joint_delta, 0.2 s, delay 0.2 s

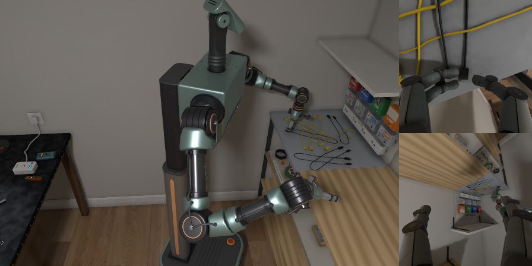R joints 11 40 121 86 -80 -127, 477 -177 311, 30 76 -58, -93 36 0, 126, tips 0 -75 146, 12 74 147, -12 74 147. L joints -10 56 85 56 -83 78, 347 556 23, -10 2 -99, -14 -99 0, 21, tips 0 20 130, 12 -19 130, -12 -19 130. Torso joints 825. Base. Camera 361 -998 1096, -28 75 -60, 94 35 0

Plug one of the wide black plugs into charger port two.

Rt500500500i500500500m500500500 L511473479473504484501t500500500i500500500m500500500
